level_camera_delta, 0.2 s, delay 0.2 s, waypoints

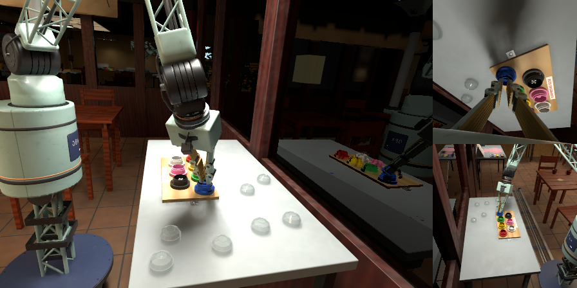R -12 333 690, 16 88 45, -94 0 34, 12. Base. Camera 385, 2 31 95, 100 -7 0

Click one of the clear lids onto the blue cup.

R500495500501501500500 B500500500
